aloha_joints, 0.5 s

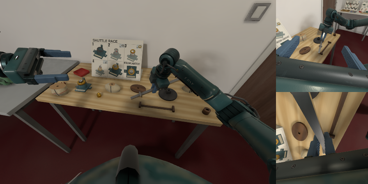R joints 59 27 -47 97 -124 102 129, 528 -120 123, 25 14 -96, -95 -17 -27, 13. L joints 30 42 9 111 -67 81 -46, 437 214 329, 28 -95 -17, -95 -24 -21, 110. Torso joints 313. Base. Head -4 42. Camera 113 -6 487, 74 -5 -67, -7 -100 0
[0.524, 0.725, 0.156, 1.944, -1.176, 1.406, -0.805, 1.00, 1.021, 0.464, -0.822, 1.693, -2.169, 1.783, 2.260, 0.12, 0.313, 0.000, 0.000, 0.000, -0.067, 0.736]

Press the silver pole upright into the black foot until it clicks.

[0.524, 0.725, 0.156, 1.944, -1.176, 1.406, -0.805, 1.00, 1.205, 0.529, -0.963, 1.744, -2.226, 1.809, 2.046, 0.00, 0.313, 0.000, 0.000, 0.000, -0.067, 0.736]
